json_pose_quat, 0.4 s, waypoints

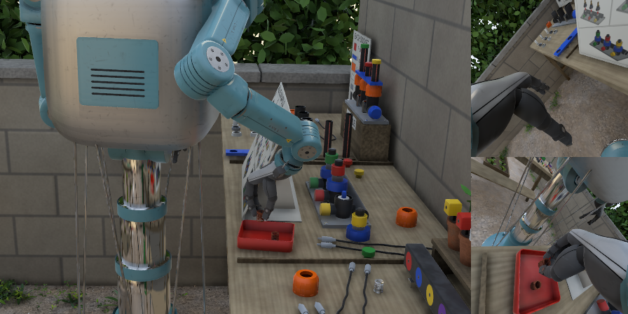R -90 -311 81, 0 0 -100, 60 80 0, 10, tips 16 34 124, 21 62 125, 4 56 125. L 282 -35 94, 0 0 -100, -100 0 0, 96, tips 15 12 123, 21 -106 124, 4 -106 125. Base. Camera -1495 -416 670, 94 11 -31, 13 -99 2
{"right": {"position": [-0.090, -0.311, 0.081], "rotation": [0.001, 0.316, 0.949, -0.001], "gripper": 0.010, "thumb": [0.016, 0.034, 0.124], "index": [0.021, 0.062, 0.125], "middle": [0.004, 0.056, 0.125]}, "left": {"position": [0.282, -0.035, 0.094], "rotation": [0.000, 0.707, -0.707, 0.000], "gripper": 0.096, "thumb": [0.015, 0.012, 0.123], "index": [0.021, -0.106, 0.124], "middle": [0.004, -0.106, 0.125]}, "base": [0.000, 0.000, 0.000]}

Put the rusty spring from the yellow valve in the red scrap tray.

{"right": {"position": [-0.092, -0.309, 0.080], "rotation": [0.000, 0.316, 0.949, 0.001], "gripper": 0.000, "thumb": [0.016, 0.041, 0.122], "index": [0.020, 0.057, 0.123], "middle": [0.004, 0.054, 0.124]}}
